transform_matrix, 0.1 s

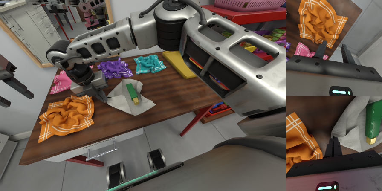R 414 68 764, 0 -18 -98, 2 -98 18, 2. L 395 289 872, 0 0 -100, -29 96 0, 46. Base. Head -17 50. Camera 113 -22 1099, 61 -19 -77, -30 -96 0
right matrix: 1.000 0.019 0.002 0.414 0.019 -0.983 -0.185 0.068 -0.002 0.185 -0.983 0.764; gripper: 0.002
left matrix: -0.957 -0.290 -0.001 0.395 -0.290 0.957 -0.003 0.289 0.002 -0.002 -1.000 0.872; gripper: 0.046
base: 0.000 0.000 0.000
head: -0.300 0.876

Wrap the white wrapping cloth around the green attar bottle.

right matrix: 1.000 0.019 0.001 0.413 0.019 -0.978 -0.207 0.073 -0.003 0.207 -0.978 0.758; gripper: 0.001
left matrix: -0.959 -0.282 -0.001 0.395 -0.282 0.959 -0.002 0.289 0.002 -0.002 -1.000 0.873
